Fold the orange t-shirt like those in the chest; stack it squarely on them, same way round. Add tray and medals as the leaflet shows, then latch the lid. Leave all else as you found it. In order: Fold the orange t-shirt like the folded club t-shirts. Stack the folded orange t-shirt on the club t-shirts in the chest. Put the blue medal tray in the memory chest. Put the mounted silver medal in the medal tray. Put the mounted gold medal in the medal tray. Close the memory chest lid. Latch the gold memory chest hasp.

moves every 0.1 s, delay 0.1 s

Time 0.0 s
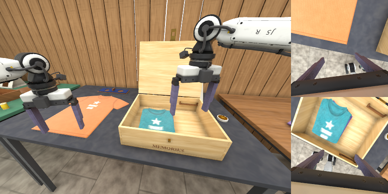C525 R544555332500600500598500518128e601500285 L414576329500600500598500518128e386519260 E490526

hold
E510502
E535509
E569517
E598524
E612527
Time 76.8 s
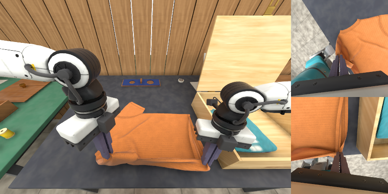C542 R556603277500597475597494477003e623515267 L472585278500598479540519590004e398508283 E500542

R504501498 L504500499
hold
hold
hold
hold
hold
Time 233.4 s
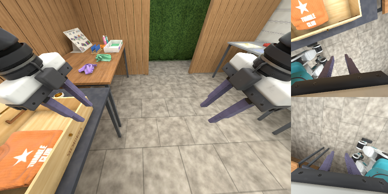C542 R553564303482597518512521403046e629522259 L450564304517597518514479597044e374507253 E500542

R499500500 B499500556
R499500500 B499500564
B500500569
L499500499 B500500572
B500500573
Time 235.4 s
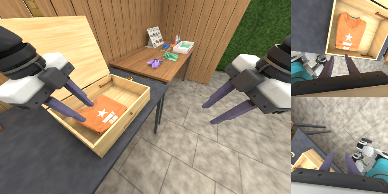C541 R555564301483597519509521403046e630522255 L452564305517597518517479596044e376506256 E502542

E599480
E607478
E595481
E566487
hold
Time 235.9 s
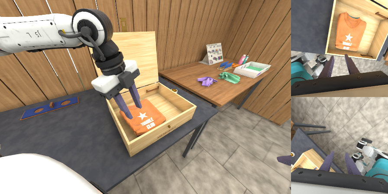C536 R582566265494597525462521410046e626524189 L494566318524597507561479577044e403508312 E530536

hold
hold
hold
hold
hold
L499500501500496499500
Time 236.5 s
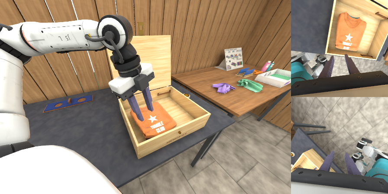C535 R585567258496597525454521413046e622524179 L501567318524597505567479571044e410508320 E535535

L498500503500492498500
L495500504499487497500
L493501505499484497500
L491501507499482497500
L490500507499482496500
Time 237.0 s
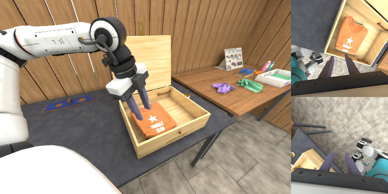C535 R585567258496597525454521413046e622524179 L499567320527596510549478584044e407511319 E535535

L489500507499482496500
L487501508499482497500
L485502509499482497500
L485501509499482496500
L483501509499482496500
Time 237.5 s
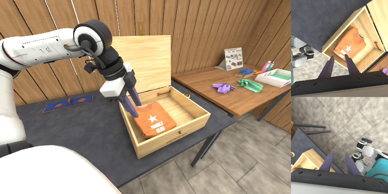C535 R585567258496597525454521413046e622524179 L492567325529594517515477596044e399518316 E535535

L482502510499482497500
L481502510499482497500
L480502511499482497500
L479502511499483497500
L478502511499483497500
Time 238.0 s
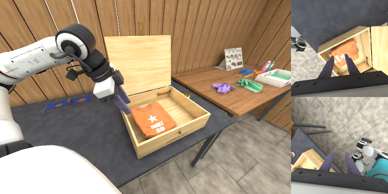C535 R585567258496597525454521413046e622524179 L481568330529592525480480596044e392529311 E535535

L477502511499482497500
L476503512500482497500
L476503513500482497500
L475503513499482497500
L474503513499482497500
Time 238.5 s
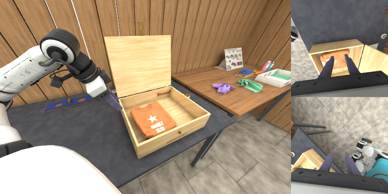C535 R585567258496597525454521413046e622524179 L468570337525591533448484584044e386542306 E535535

L473503513499482497500
L472503513499482497500
L472503513499482496500
L472503514499482496500e494511485
L471504514499482497500
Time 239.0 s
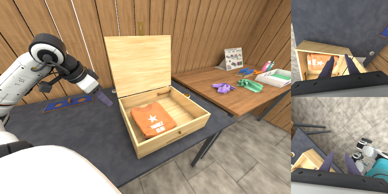C535 R585567258496597525454521413046e622524179 L453571344520590539421491561044e382553298 E535535

L471504514499482497500e494506485
L471503514499482497500e493502485
L470504514499482497500e492498483
L470504515500482497500e493497484
L467504516500482498500
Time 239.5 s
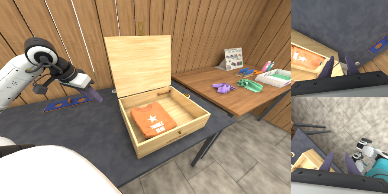C535 R585567258496597525454521413046e622525179 L437574352512590542405498531044e378556289 E535535

L463505517501482498500
L458506518502484499500e494501482
L454507518503486500500
L453508518503487501500
L453509518503488501500e498506487
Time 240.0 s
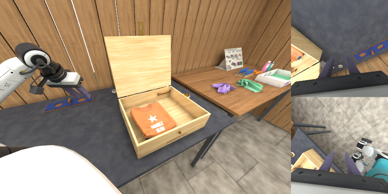C535 R585567258496597525454521413046e622524179 L414577362501589546400500501044e375556280 E535535

L453510518503488501500e499506489
L453510518503488501500e499504491
L454510519503489501500e499501494
L455512521503489501500e500501499
L456513523503488501500e501500504
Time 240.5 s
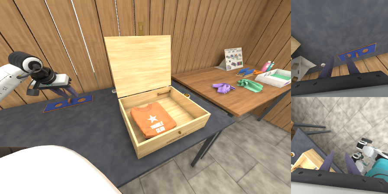C535 R585567258496597525454521413046e622524179 L388583372489586549402500479044e374558275 E535535

L458514525503488501500e501498507
L461516526502491500500e501495510
L464519527501495500500e502494514
L466522528501497501500e504496518
L467524529501497501500
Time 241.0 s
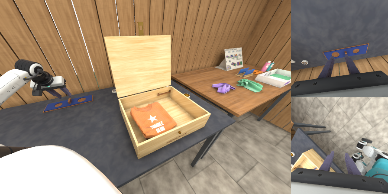C535 R585567258496597525454521413046e622524179 L366592386481585548407500463044e375556280 E535535

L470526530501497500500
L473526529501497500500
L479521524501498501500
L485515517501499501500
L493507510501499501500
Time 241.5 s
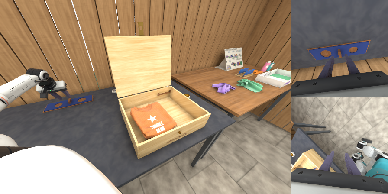C535 R585567258496597525454521413046e622524179 L351605399478585547409500458044e379550292 E535535

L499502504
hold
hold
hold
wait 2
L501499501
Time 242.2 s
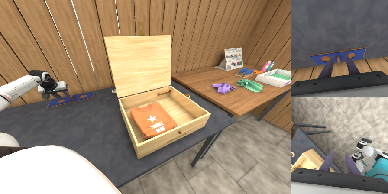C535 R585567258496597525454521413046e622524179 L350606401477585548409500458044e380549295 E535535

hold
hold
hold
L499502505502500500500
L497503511503500501500
L495504517505500503500
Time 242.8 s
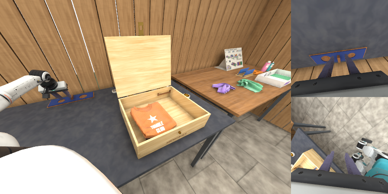C535 R585567258496597525454521413046e622524179 L350607402477584549409500458044e380549295 E535535

L495506521507500503500
L493509521508500503500
L493510521507500503500
L494511520506500503500
L494512519505500503497
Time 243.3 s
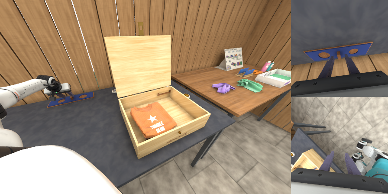C535 R585567258496597525454521413046e622524179 L347611413473577558409500458044e383545302 E535535

L493513517504500502500
Re500500501 L493512515503500501500e524499528
L494510513502500501500
L496512510502500501500
L499509506
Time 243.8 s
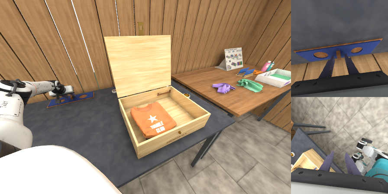C535 R585567258496597525454521413046e622524179 L343617421471572563409500458041e394543315 E535535

hold
hold
hold
L500500500500500500460
L500500500500500500460
L500500500500500500460
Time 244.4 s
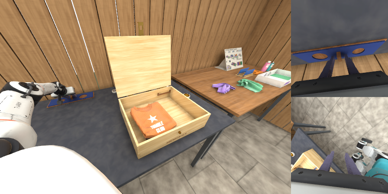C535 R585567258496597525454521413046e622524179 L343619423470571564409500458041e397546317 E535535

L500500500500500500464
hold
hold
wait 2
L501492496
L503484492
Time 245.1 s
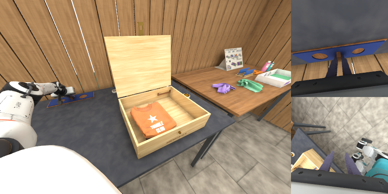C535 R585567258496597525454521413046e622524179 L343619423470571564409500458015e397546317 E535535

L505480490500500499500
L506481489
Re499500500 L506480490500501500500e479507473
L507477488500501500500
L510473480498502500500
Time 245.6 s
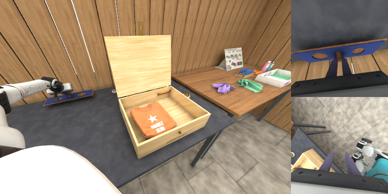C535 R585567258496597525454521413046e623524179 L346609417471572564409500458015e385543305 E535535

L515470476498503499500
L518472473498504499500
L521475473498504499500
L523478472498503499500e491509475
L526479472497503499500e494510479
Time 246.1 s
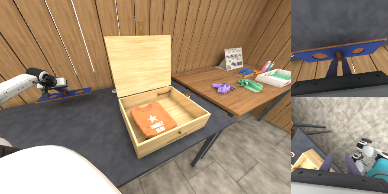C535 R585567258496597525454521413046e622524179 L355594403475574562407500463015e376548287 E535535

L527481472497504498500
L528483472497504498500
L529484472497504499500
L531485473497504499500
L532487473496505498500e498504487
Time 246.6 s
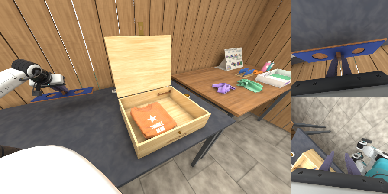C535 R585567258496597525454521413046e622524179 L369583387479577560405499468015e373551276 E535535

L534488475496507498500e499505490
L536488477497509499500e499503491
L538489478497510499500e499501493
L540490480497511499500e500502498
L542491483498511499500
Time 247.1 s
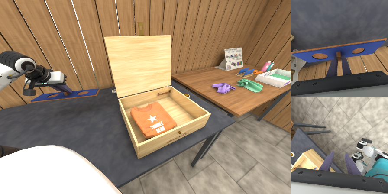C535 R585567258496597525454521413046e622524179 L387576374488580559402500481015e373553270 E535535

L543492485498510499500
L543493485497510499500
L544494486497510499500e502498513
L544495488498510500500e502499514
L544496490498509500500e502495516
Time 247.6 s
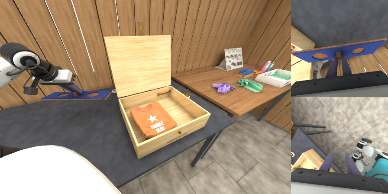C535 R585567258496597525454521413046e622524179 L410571366499582557400500499015e373552272 E535535

L543497491498508499500e503493518
L543498492499506499500e505493522
L543498494500505500500
L544498496500504500500
L544498498499504499500
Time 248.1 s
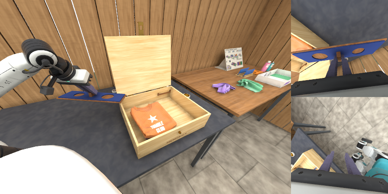C535 R585567258496597525454521413046e622524179 L434570361506583556401499511015e375548283 E535535

L543499499500504499500
L542499499500504500500
L543499498500504500500
L543498498500504500500
L543499497501504499500
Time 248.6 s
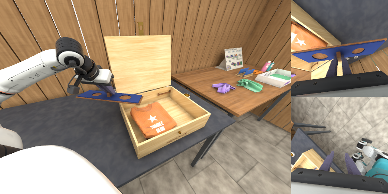C535 R585567258496597525454521413046e622524179 L458569361510583555402500517015e383540301 E535535

L543500496501505499500
L543500495501507499500
L543500494502507499500e526489524
L543500494502507499500e528488523
L543501494502507499500e529490522
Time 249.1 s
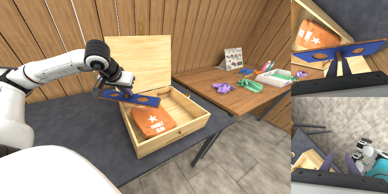C535 R585567258496597525454521413046e622524179 L481570358516582556404500528015e396535317 E535535

L543502496501507499500e530490520
L543502499502508499500e529493518
L544501502502510499500
L544502505502512498500
L544502507503514498500
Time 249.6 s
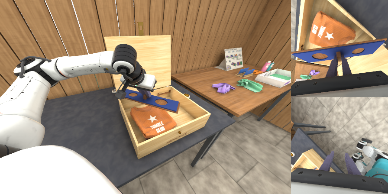C535 R585567258496597525454521413046e622524179 L506571358526580554410500543015e413530328 E535535

L543503508503515498500
L543504509503516498500
L542504511503516497500
L541505513503516497500
L540506516503515497500e517502505
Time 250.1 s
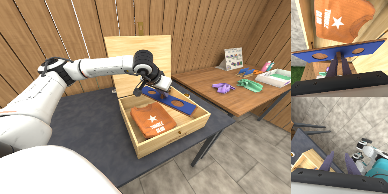C535 R585567258496597525454521413046e622524179 L530573363544576548426500567015e425532333 E535535

L538507519503514497500e518504505
L536507521502514497500e519508505
L534510523502515497500e517508504
L531513524502514497500e520511504
L527517524502512498500e519513503
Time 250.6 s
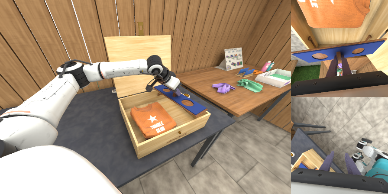C535 R585567258496597525454521413046e622524179 L550579374559573536447501585015e436535336 E535535

L522520522502509498500e518512502
L514520517501505499500
L507515510501502499500
L502506505
L499501501500500500500
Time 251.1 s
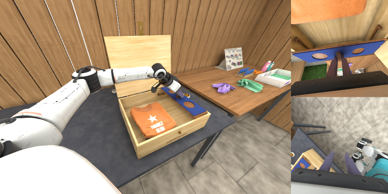C535 R585567258496597525454521413046e622524179 L559588382564571530458500591015e445541337 E535535

hold
L500499500
L500500501
L500501501
L500504502
L500506501
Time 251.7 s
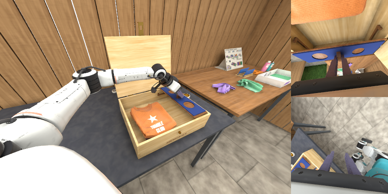C535 R585567258496597525454521413046e622524179 L559589382564571530458500591015e445541337 E535535

L499508501
L499508500
L500508500
L500508500
L500508500
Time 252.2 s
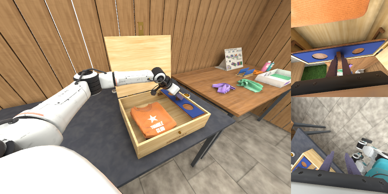C535 R585567258496597525454521413046e622524179 L559593383564571530458500591015e445543337 E535535

L500508500
L500507500
L500506500
L500504500
hold
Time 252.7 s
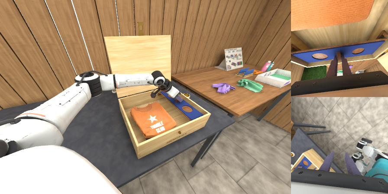C535 R585567258496597525454521413046e622524179 L559598383564571530458500591015e445545337 E535535

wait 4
L499499499
hold
hold
hold
L500501500
L500502500
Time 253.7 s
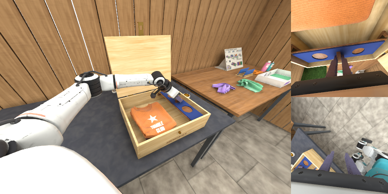C535 R585567258496597525454521413046e622524179 L559598383564571530458500591015e445545337 E535535

L500504500
L500505500
L500506500
L500506500
L500504500
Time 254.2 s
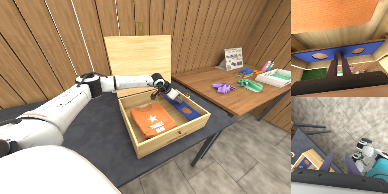C535 R585567258496597525454521413046e622524179 L559601383564571530458500591015e445547337 E535535

L500503499
L500502499500501500500
hold
hold
L500501500500500500513
L500500500500500500525
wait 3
